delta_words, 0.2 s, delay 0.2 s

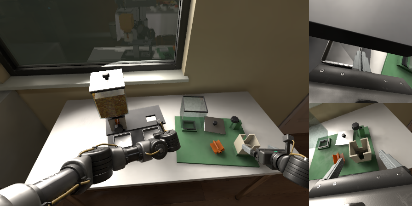R 461 610 351, 3 64 77, 100 0 -4, 105. L 35 719 503, -17 70 69, 97 0 25, 2. Base. Camera 757, 0 69 72, 100 0 0

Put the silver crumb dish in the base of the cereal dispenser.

R right 0 L right 0 tipaway 0 open 18 B500500500
